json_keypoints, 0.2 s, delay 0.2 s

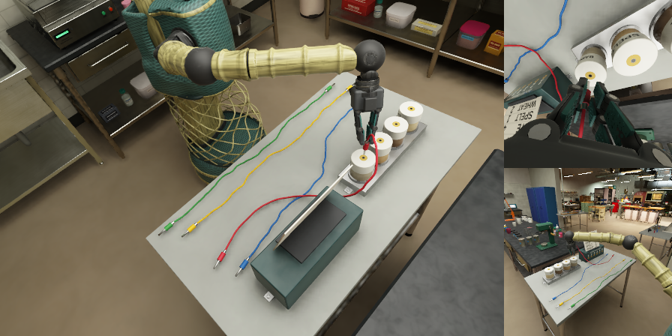R 988 -376 196, 21 -40 -89, 86 50 -2, 14. Camera 1136 -1063 968, -41 45 -79, 85 51 -15
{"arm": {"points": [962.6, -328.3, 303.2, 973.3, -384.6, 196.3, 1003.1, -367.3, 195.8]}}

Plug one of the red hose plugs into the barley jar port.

{"arm": {"points": [961.3, -326.5, 289.1, 978.4, -379.1, 182.2, 995.7, -369.1, 181.9]}}
